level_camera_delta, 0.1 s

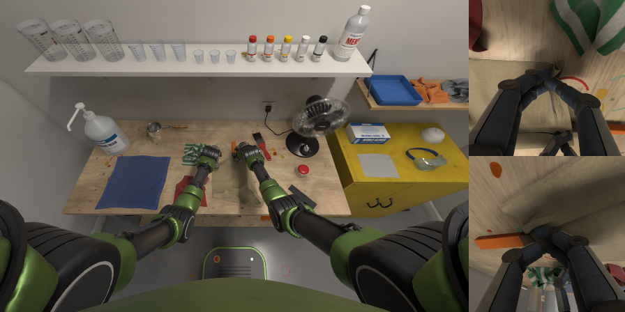R 9 912 553, -35 93 13, -13 9 -99, 0, tips 0 10 137, 12 -9 141, -12 -8 142. L -108 919 511, 1 100 0, -1 0 100, 0, tips 0 7 145, 12 -3 147, -12 -4 147. Base. Head 0 58. Camera 1837, 0 85 53, 100 0 0

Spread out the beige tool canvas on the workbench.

R516509502500500499500t500515490i500486492m500487492 L498503500499500501500t500468478i500525484m500527484 B500500500
